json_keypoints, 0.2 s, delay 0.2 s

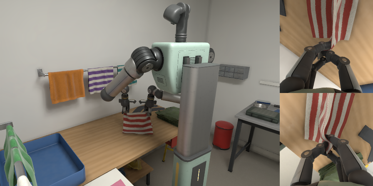R 438 -43 933, 19 4 -98, 94 -29 17, 0, tips 0 -3 144, 23 -4 145, 0 10 150, -23 -12 139. L 551 119 939, 17 -9 -98, -75 63 -19, 0, tips 0 -5 140, 23 7 142, 0 -15 152, -23 11 139. Base. Camera -688 713 1550, 82 -49 -30, -51 -86 1
{"right": {"points": [415.9, -48.4, 1051.2, 428.7, -40.4, 931.8, 447.6, -46.1, 935.1], "thumb": [0.0, -3.0, 143.7], "index": [23.0, -4.3, 144.6], "middle": [0.0, 9.6, 149.7], "ring": [-23.0, -12.2, 139.5]}, "left": {"points": [530.5, 129.9, 1057.1, 543.3, 125.1, 937.4, 558.3, 112.5, 941.2], "thumb": [0.0, -4.9, 139.9], "index": [23.0, 6.7, 142.5], "middle": [0.0, -14.5, 151.5], "ring": [-23.0, 11.4, 139.3]}, "base": [0.0, 0.0, 0.000]}

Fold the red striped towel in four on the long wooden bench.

{"right": {"points": [452.2, -69.8, 1021.4, 456.1, -64.2, 901.1, 475.0, -70.4, 903.1], "thumb": [0.0, 21.6, 126.8], "index": [23.0, -14.7, 138.5], "middle": [0.0, -15.2, 138.2], "ring": [-23.0, -13.1, 138.8]}, "left": {"points": [566.8, 104.0, 1027.9, 576.6, 102.2, 907.8, 592.1, 89.1, 911.1], "thumb": [0.0, -21.2, 127.5], "index": [23.0, 12.9, 138.9], "middle": [0.0, 15.8, 137.3], "ring": [-23.0, 11.6, 138.9]}, "base": [0.1, -0.1, 0.000]}
